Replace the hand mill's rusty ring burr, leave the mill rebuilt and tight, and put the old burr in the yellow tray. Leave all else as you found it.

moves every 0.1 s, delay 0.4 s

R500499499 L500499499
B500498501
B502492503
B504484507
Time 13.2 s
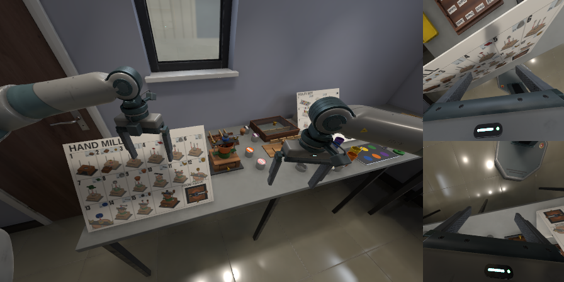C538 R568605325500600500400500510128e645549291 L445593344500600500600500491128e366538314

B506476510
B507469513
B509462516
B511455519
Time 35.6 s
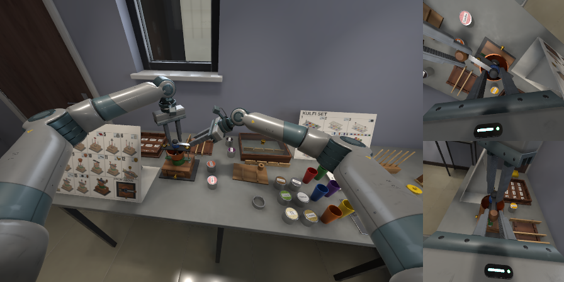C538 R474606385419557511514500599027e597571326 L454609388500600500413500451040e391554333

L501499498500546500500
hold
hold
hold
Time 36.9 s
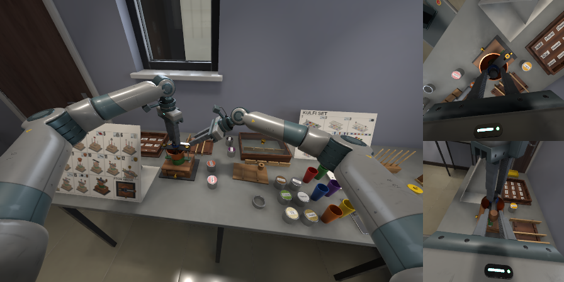C538 R474606385419557511514500599027e597571326 L454608388500600500427500568040e390553332

Re498501501 L501499499500498500500e503497501
L501499499500481500500
L501499499500457500500
L501499499500438500500
L501499499500429500500e502500501
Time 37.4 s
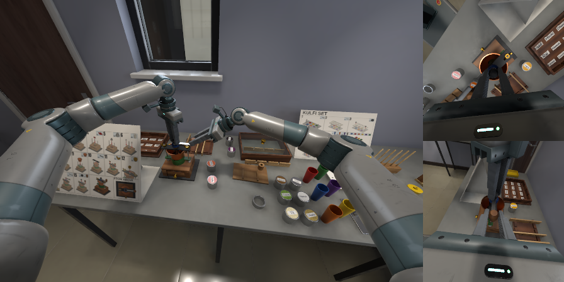C538 R474606385419557511514500599027e597571326 L454608388500600500427500568027e390553332

L501499498500425500500
L501499498500424500500
L501499498500424500500
L501499499500424500500e504500502
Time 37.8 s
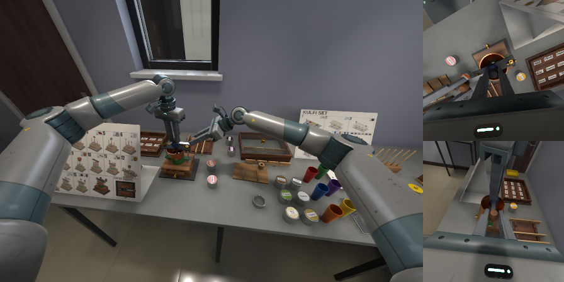C538 R474605385419557511514500599027e597570326 L454607388500600500404500528027e390552332

L501499499500423500500
L501498499500423500500
Re498501501 L501499499500423500500e503500502
L501499498500424500500
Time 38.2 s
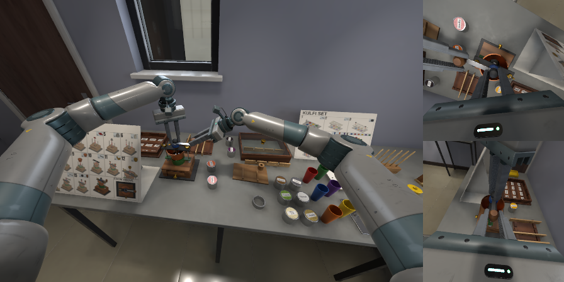C538 R474606385419557511514500599027e597570326 L454608388500600500415500447027e390553332

L501499498500424500500
L501499498500424500500e502501501
Re497507500 L501499499500423500500
L501499499500423500500e504500502
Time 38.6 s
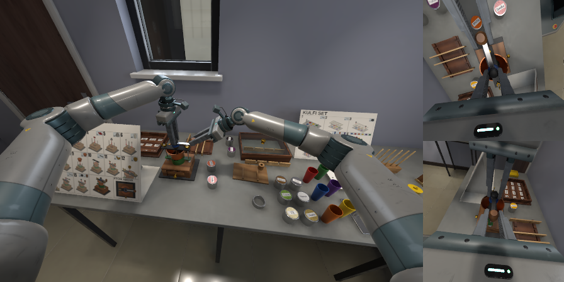C538 R474605385419557511514500599027e597570326 L454607388500600500485500401027e390552332

L501499498500423499500
L501499498500423499500
L501499498500423499500e502499501
L501499499500424499500
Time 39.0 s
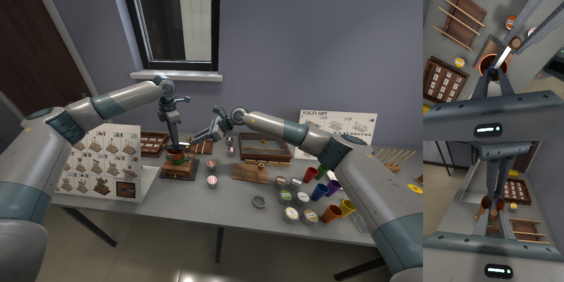C538 R474606385419558511514500599027e597570326 L454608388500600500565501424027e391552332

L501499499500424499500
L501499499500424499500
L501499499500423499500e503501502
L501498499501423499500
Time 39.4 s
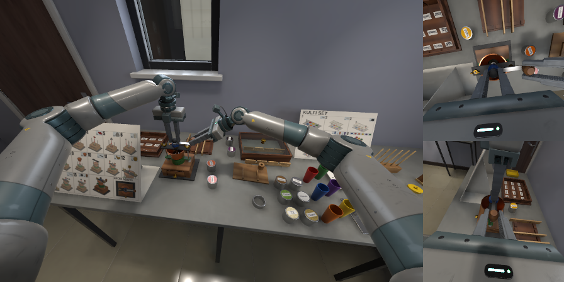C538 R474605385419557511514500599027e597571326 L454607388499600500600501499027e391552332

L501498499501423500500
L501499499501424500500e502501501
L501499499501424500500
L501499499501436500500
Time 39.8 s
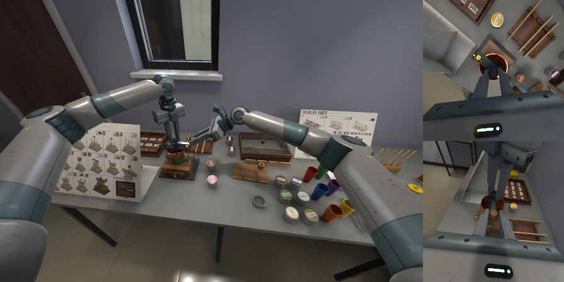C538 R474605385419557511514500599027e597571326 L454607388500600499566501575027e391552333

L501499499501459500500
hold
hold
hold
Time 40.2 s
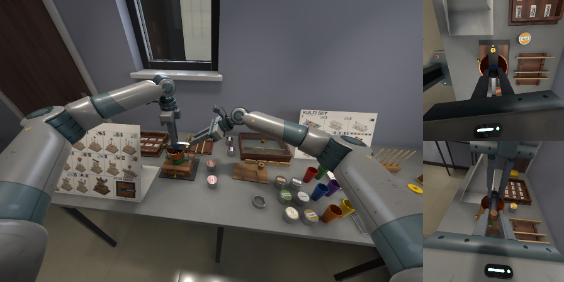C538 R474605385419557511514500599027e597571326 L454607388500600499488500599027e391552333

L501499499500499500500
hold
hold
L501499499501500500513
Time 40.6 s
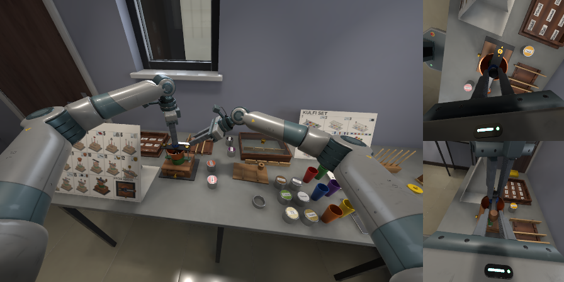C538 R474605385419557511514500599027e597571326 L454607388500600500463500593027e391552333

hold
hold
hold
L501498498500504500500
L501498498500524500500e502499501
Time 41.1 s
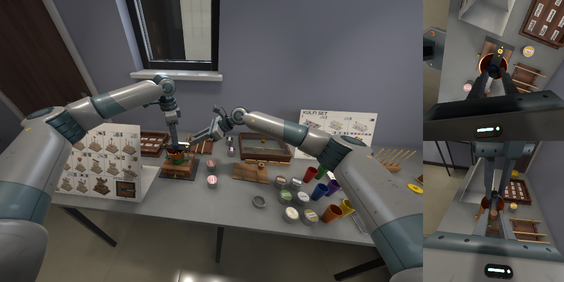C538 R474605385419557511514500599027e597571326 L454607388500600500463500593040e391552333

L501499498500546500500
L501499499500564500500
Re498502501 L501499499500572500500e503500502
L501499499500575500500
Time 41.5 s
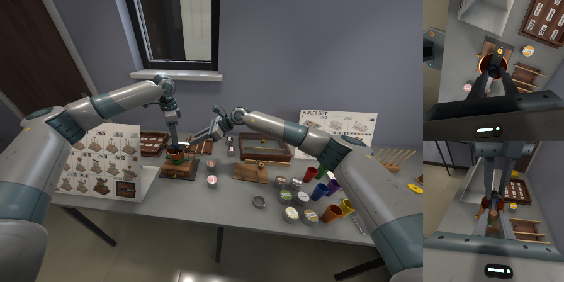C538 R474605385419557511514500599027e597571326 L454607388500600500465500594040e390552332

L501498499500576500500
L501498498500577500500
L501498498500577500500e502499501
L501499498500577501500
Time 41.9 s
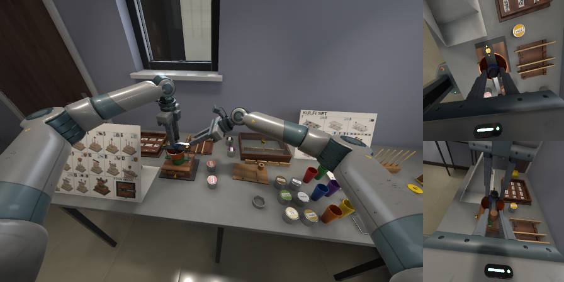C538 R474605385419557511514500599027e597571326 L454608388500600500532500595040e390552332

L500499499500576501500
L501500499500576501500
L501499499500576500500
Re498502501 L501499499500576500500e503500501
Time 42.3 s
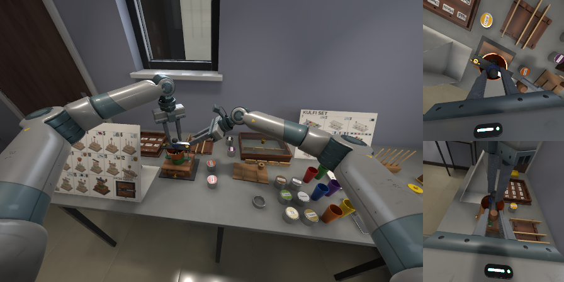C538 R474605385419557511514500599027e597571326 L454607388501600500593499538040e390553332

L500499499500577500500
L500498499500577500500
L501498499500577500500
Re498500501 L501499498500576500500e503499502
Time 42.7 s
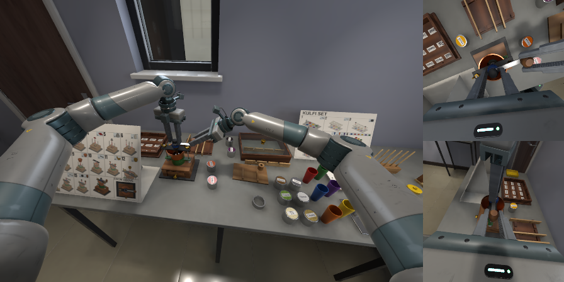C538 R474606385419557511514500599027e597571326 L454608388500600500589500455040e391553332

L501499498500576500500
L501499498500576500500
L501498499500577500500
L501499499501577500500e502501501
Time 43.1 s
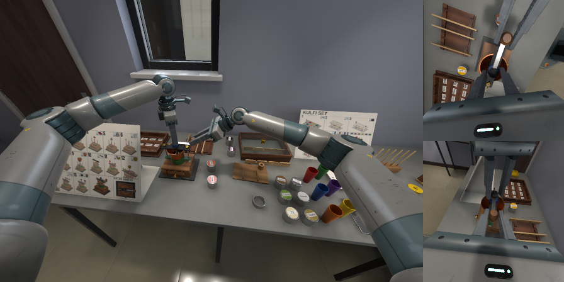C538 R474605385419557511514500599027e597570326 L454607388500600500524500403040e391552332

L501499499501577500500
L500499499500576500500
L501499499500576500500
Re497502501 L501499499500576500500e503500501
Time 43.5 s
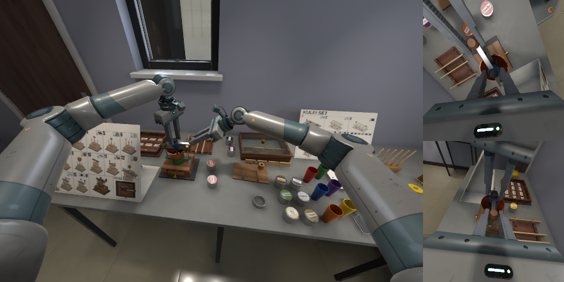C538 R474605385419557511514500599027e597569326 L454607388500600499443500418040e391552333

L501499499500576500500
L500498498500576500500
L500499498500560500500
L501499498500537500500
